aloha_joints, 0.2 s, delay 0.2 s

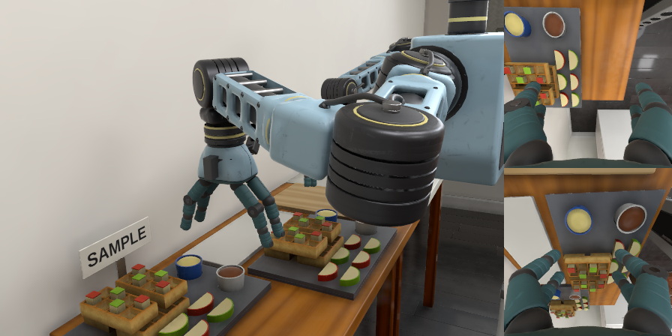R joints 95 47 -105 129 -91 62 78, 343 -60 983, -2 29 -96, -100 -6 0, 75, tips 19 -46 131, 19 45 131, -19 45 131, -19 -45 131. L joints 109 110 -101 138 -89 99 -146, 288 384 1050, 0 -1 -100, -100 -9 0, 112, tips 19 73 127, 19 -72 127, -19 -72 127, -19 73 128. Torso joints 758. Base. Camera -127 889 1331, 57 -78 -28, -81 -58 -4
[1.904, 1.914, -1.757, 2.405, -1.546, 1.736, -2.544, 1.00, 0.019, 0.073, 0.127, 0.019, -0.072, 0.127, -0.019, -0.072, 0.127, -0.019, 0.073, 0.128, 1.655, 0.812, -1.835, 2.253, -1.597, 1.089, 1.356, 0.67, 0.019, -0.046, 0.131, 0.019, 0.045, 0.131, -0.019, 0.045, 0.131, -0.019, -0.045, 0.131, 0.758, 0.000, 0.000, 0.000]

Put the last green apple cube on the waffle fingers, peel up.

[1.904, 1.913, -1.757, 2.404, -1.547, 1.736, -2.544, 1.00, 0.019, 0.072, 0.128, 0.019, -0.072, 0.128, -0.019, -0.072, 0.128, -0.019, 0.073, 0.127, 1.709, 1.128, -1.863, 2.264, -1.548, 1.260, 1.049, 0.68, 0.019, -0.046, 0.131, 0.019, 0.046, 0.131, -0.019, 0.045, 0.131, -0.019, -0.046, 0.131, 0.757, 0.000, 0.000, 0.000]
